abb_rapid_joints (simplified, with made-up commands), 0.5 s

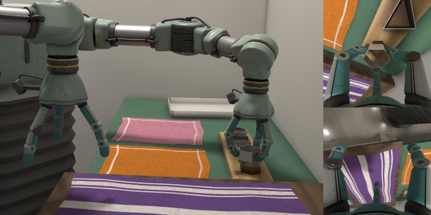R joints 105 29 -98 112 -110 102 139, 441 -100 132, 0 0 -100, 0 100 0, 142, tips 0 -82 147, 71 41 147, -71 41 147. L joints 92 35 -95 59 -120 105 89, 629 316 64, 0 0 -100, -13 99 0, 49, tips 0 31 146, 29 -17 146, -27 -16 146. Torso joints 284. Base. Camera 1137 -652 433, -61 75 -24, 77 64 3
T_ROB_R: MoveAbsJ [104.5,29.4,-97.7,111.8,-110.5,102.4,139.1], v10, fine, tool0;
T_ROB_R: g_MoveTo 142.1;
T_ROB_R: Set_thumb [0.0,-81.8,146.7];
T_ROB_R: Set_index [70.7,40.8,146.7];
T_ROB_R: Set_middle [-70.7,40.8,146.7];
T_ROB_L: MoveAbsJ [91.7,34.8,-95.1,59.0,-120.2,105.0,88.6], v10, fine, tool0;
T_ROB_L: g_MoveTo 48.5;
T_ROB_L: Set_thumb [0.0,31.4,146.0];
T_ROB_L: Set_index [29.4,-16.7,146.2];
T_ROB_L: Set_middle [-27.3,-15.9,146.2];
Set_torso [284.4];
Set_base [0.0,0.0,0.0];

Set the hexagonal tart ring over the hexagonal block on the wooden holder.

T_ROB_L: MoveAbsJ [89.0,34.7,-94.6,57.6,-120.2,102.3,88.7], v50, fine, tool0;
T_ROB_L: g_MoveTo 33.7;
T_ROB_L: Set_thumb [0.0,18.9,142.0];
T_ROB_L: Set_index [13.3,-7.9,140.5];
T_ROB_L: Set_middle [-13.2,-8.0,141.1];
Set_base [-0.2,0.0,0.0];
